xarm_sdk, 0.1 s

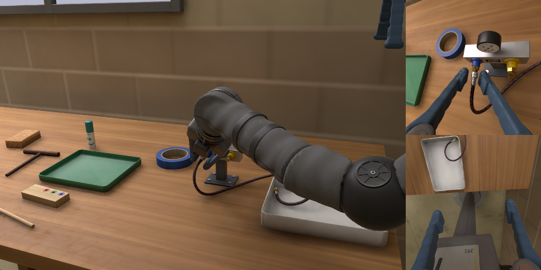R 327 -94 375, 0 0 -100, 5 -100 0, 124. L 730 -13 83, 36 -59 -72, -88 4 -47, 22. Camera 446 814 485, 30 -88 -36, -95 -31 -3
right.set_servo_cartesian([327.0, -94.1, 375.2, -179.9, 0.0, 2.9])
right.set_gripper_position(850)
left.set_servo_cartesian([729.8, -13.1, 83.1, -146.9, -30.4, -111.0])
left.set_gripper_position(148)

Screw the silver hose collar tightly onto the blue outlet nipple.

right.set_servo_cartesian([327.0, -94.0, 375.2, -179.9, 0.0, 2.9])
left.set_servo_cartesian([728.1, -13.1, 87.7, -164.6, -33.7, -101.8])
